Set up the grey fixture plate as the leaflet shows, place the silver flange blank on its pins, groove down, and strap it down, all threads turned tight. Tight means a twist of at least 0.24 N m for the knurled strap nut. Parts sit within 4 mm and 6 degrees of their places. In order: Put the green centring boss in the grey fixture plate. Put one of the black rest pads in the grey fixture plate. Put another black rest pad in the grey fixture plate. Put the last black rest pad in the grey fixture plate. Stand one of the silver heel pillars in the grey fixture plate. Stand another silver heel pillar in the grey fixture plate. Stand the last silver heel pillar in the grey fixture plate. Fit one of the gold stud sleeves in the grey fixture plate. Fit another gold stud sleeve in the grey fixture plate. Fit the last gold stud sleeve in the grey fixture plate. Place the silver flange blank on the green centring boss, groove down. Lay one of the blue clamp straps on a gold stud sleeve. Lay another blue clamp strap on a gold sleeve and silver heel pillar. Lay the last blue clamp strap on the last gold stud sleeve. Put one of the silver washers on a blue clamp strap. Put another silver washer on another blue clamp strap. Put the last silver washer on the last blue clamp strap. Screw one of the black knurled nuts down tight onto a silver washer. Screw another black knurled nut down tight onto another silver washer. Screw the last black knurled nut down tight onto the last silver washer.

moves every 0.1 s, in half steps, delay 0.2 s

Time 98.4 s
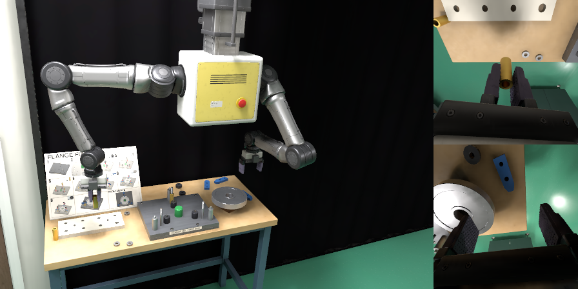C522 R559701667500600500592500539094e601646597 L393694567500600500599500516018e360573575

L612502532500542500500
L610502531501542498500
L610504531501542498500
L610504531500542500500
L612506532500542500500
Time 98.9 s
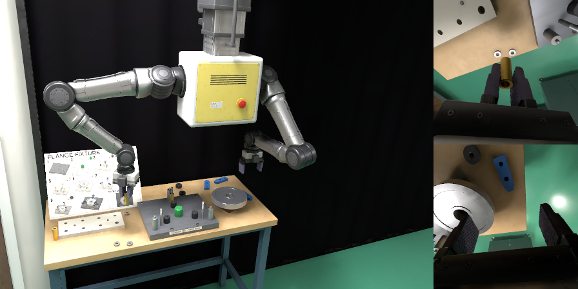C522 R560701667500600500592500539094e601647597 L423694575500600500597500477018e366587560

L608508531500540500500
L594512527500536500500e574600464
L575514522501528498500
L544520515501518498500
L521520506500508500500
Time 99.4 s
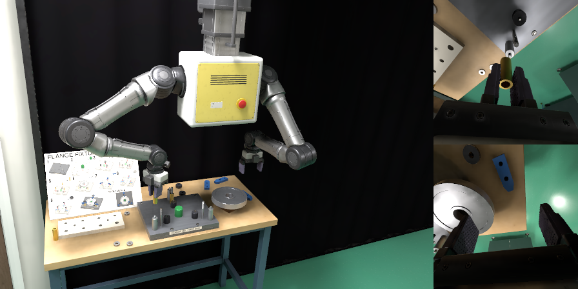C522 R560701667500600500592500539094e601647597 L451696583500600500583500445018e386615543

L506512500
L502504501500502500500
hold
hold
L499506497
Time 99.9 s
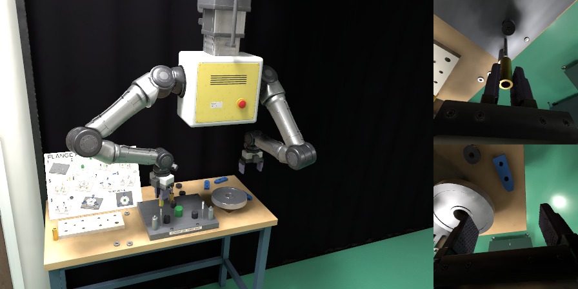C522 R560701667500600500592500539094e601647597 L455699584500600500580500439018e392623542

L497514497
L497514497
L498512499
L500510500
L500510500
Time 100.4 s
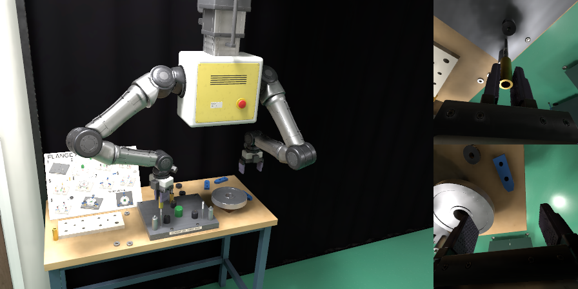C522 R560701667500600500592500539094e601647597 L455702583500600500580500439018e392623542

L500506500
hold
hold
hold
L499520497
L499542497
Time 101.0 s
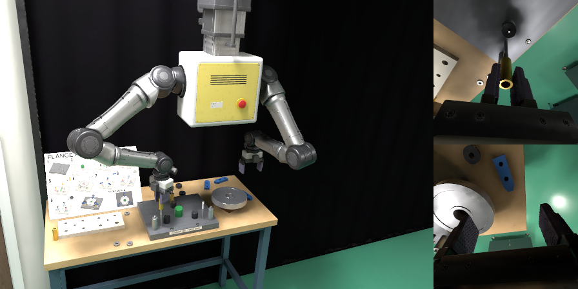C522 R560701667500600500592500539094e601647597 L455704584500600500580500439018e393624542

L500558500
L498566499
L499566497
L499560497
L499544497
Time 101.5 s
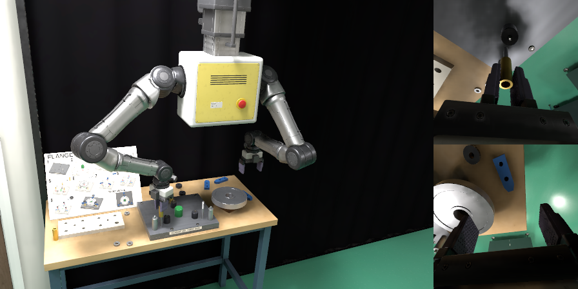C522 R560701667500600500592500539094e601647597 L455715584500600500580500440018e396629543

L499528497
hold
hold
hold
L499502497500500500515
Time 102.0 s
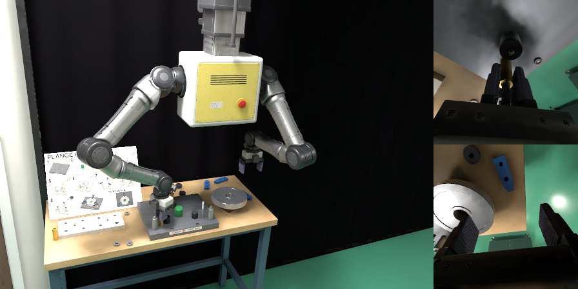C522 R560701667500600500592500539094e601647597 L455725584500600500580500439018e400633544

hold
hold
hold
hold
hold
Le508498490
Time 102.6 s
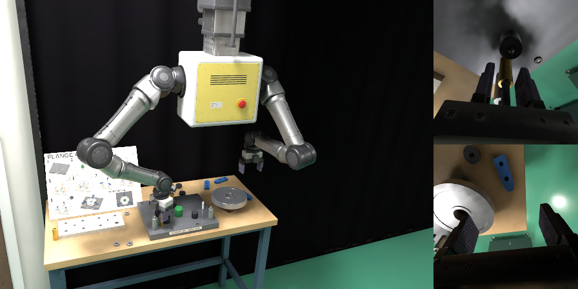C522 R560701667500600500592500539094e601647597 L455726583500600500580500439033e400633544

Le528496472
L502500501e544492457
Le552490453
Le558490454
Le562490455
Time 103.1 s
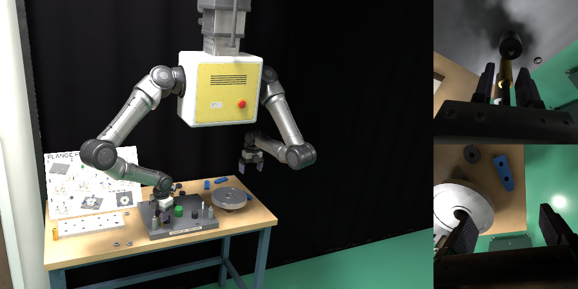C522 R560701667500600500592500539094e601647597 L455726584500600500580500439033e405633538

Le568490457
Le573492461
Le576492465
Le580492469
Le585492473
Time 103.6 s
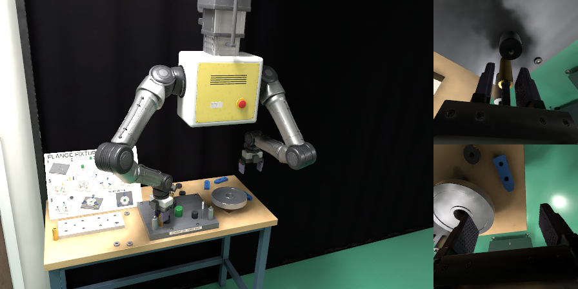C522 R560701667500600500592500539094e601647597 L455726584500600500580500439033e422630527

Le588494478
Le589494485
L500496500e585494490
L500480500e543486489
L498460499e503478486
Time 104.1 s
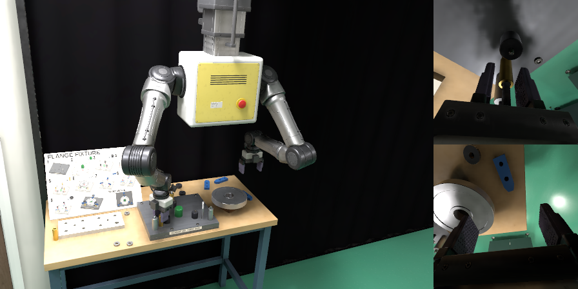C522 R560701667500600500592500539094e601647597 L455725584500600500580500439033e445628521

L496440499e490466481
L499432502
L494442510500498500500
L481460521500496500500
L458476537500490500500
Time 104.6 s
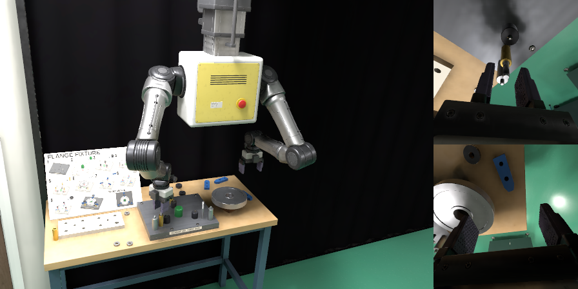C522 R560701667500600500592500539094e601647597 L455712584500600500580500439033e449621516

L436484555500486500500
L414488562500480500500
L399492558500476500500
L393496540500474500500e468536528
L390498520500472500500e478522519
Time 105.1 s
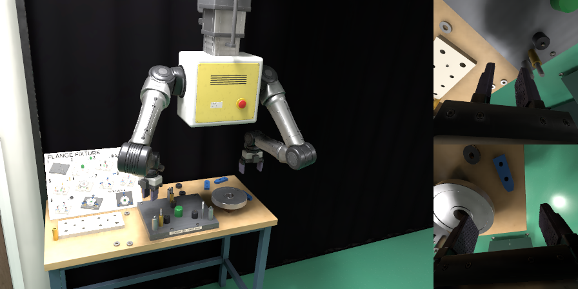C522 R560701667500600500592500539094e601647597 L439706596500600500587500450033e441627520

L394500496500470500500e476504508
L397500478499472502500e473490498
L400502460499470502500
L401502445500470500500
L402504432500470500500
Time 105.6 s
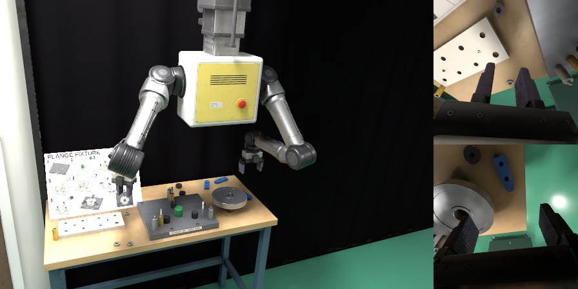C522 R559701667500600500592500539094e601647597 L410706597500600500597500475033e432631524

L401506428499470502500e495480490
L406508428499470502500e525512501
L407510428500470500500e536534512
L407512430500470500500e513532518
L403516433499470502500
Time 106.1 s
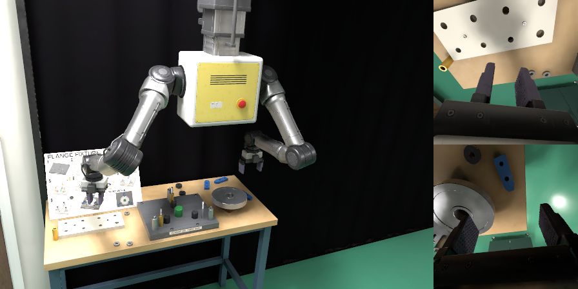C522 R560701667500600500592500539094e601647597 L384708579500600500600500503033e431626522

L401522441499470502500
L400530449499470502500
L407542462497472501500
L421552476498478499500
L453552488500488500500
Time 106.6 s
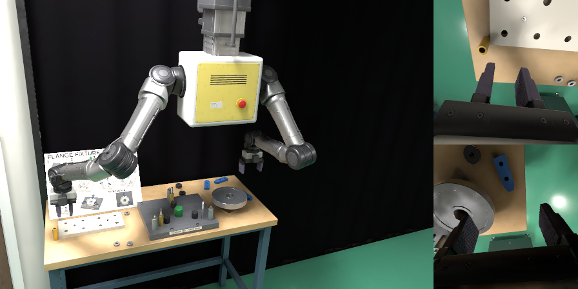C522 R560701667500600500592500539094e601647597 L358714562500600501595500531033e425632528

L482544497499494502500
L498528499
hold
L500502500
hold
